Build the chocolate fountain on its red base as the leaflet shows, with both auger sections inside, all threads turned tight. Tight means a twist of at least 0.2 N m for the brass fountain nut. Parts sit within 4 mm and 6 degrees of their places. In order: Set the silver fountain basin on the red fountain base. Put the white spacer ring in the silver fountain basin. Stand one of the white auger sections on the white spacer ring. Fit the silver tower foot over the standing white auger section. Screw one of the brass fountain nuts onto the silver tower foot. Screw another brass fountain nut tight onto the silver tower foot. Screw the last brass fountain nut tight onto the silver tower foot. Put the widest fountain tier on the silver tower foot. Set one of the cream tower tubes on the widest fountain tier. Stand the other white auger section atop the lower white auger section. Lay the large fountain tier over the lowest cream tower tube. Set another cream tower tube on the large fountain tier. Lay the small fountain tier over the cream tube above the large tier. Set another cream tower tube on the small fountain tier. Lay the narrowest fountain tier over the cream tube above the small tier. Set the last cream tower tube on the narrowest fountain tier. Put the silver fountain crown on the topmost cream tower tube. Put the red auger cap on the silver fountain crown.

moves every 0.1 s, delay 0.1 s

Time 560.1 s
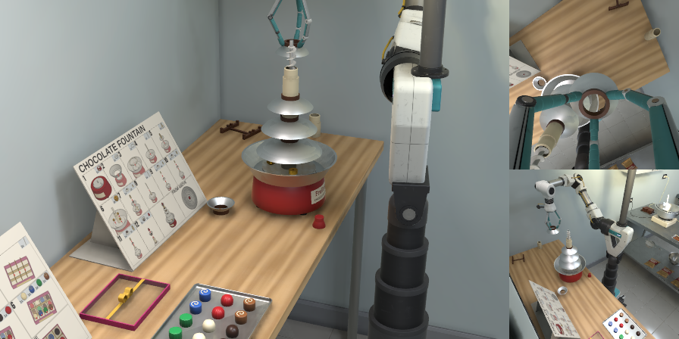C525 R534662823500600500598500520045t500471698i526514699m475514699e623597830

R499441460500476500500
R499448460500476500500
R499458459500475500500e484494496
R499466458500475500500e483498500
R499476458500474499500i470483489m529482489
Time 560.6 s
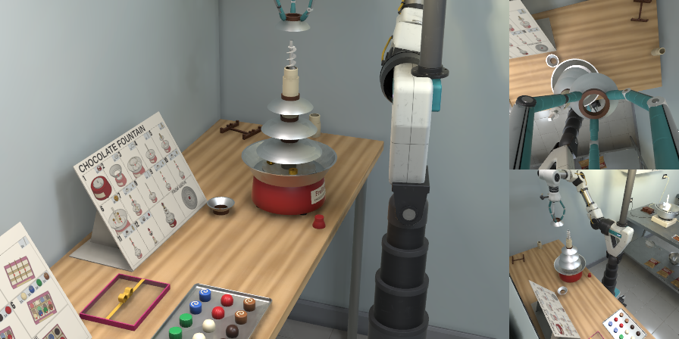C525 R533638807500600501585500553045t500471698i526514699m475514699e617590823

R499483459499474499500
R499493458499474500500
R500501457499474500500
R499508461500476500500
R499511465500479500500
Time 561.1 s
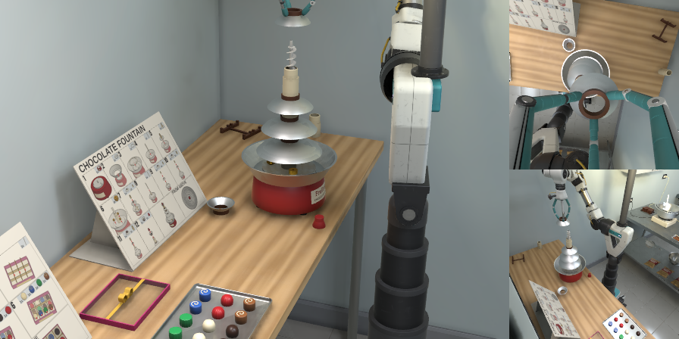C525 R532634793500600500564500577045t500471698i525515699m475514699e612588822

R500512472500484500500
R501510479499488500500
hold
R501503493
Ri471481489m530483489
